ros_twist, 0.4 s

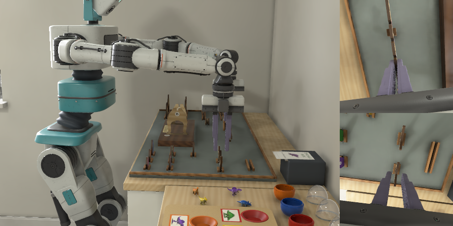R 603 -359 92, 0 -1 -100, 100 7 0, 24. L 622 82 89, 1 -9 -100, -100 -7 0, 6. Base. Camera 612 -1636 466, -13 97 -20, 99 14 1

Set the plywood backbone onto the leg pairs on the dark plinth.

right_twist: {linear: {x: 0.000, y: 0.000, z: 0.000}, angular: {x: 0.00, y: 0.00, z: 0.00}}
right_gripper: {position: 0.024}
left_twist: {linear: {x: 0.000, y: 0.000, z: 0.012}, angular: {x: 0.00, y: 0.00, z: 0.00}}
left_gripper: {position: 0.000}
cmd_vel: {linear: {x: 0.000, y: 0.000}, angular: {z: 0.000}}
